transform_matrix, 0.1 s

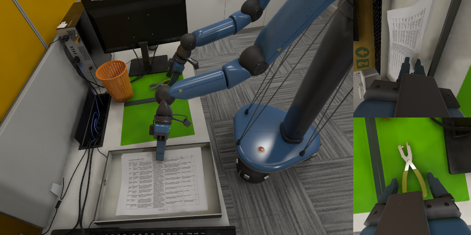R 626 62 776, 49 13 -86, 24 -97 -1, 80. L 584 515 794, 6 72 -69, 13 -70 -71, 16. Base. Camera 402 849 1436, 18 -62 -76, -98 -14 -11
right matrix: 0.837 0.243 0.491 0.626 0.203 -0.970 0.135 0.062 0.509 -0.013 -0.861 0.776; gripper: 0.080
left matrix: 0.990 0.127 0.064 0.584 0.042 -0.695 0.718 0.515 0.136 -0.708 -0.693 0.794; gripper: 0.016
base: 0.000 0.000 0.000

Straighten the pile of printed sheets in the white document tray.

right matrix: 0.836 0.243 0.491 0.612 0.203 -0.970 0.135 0.059 0.510 -0.014 -0.860 0.807
left matrix: 0.990 0.127 0.065 0.586 0.042 -0.695 0.718 0.503 0.136 -0.708 -0.693 0.807
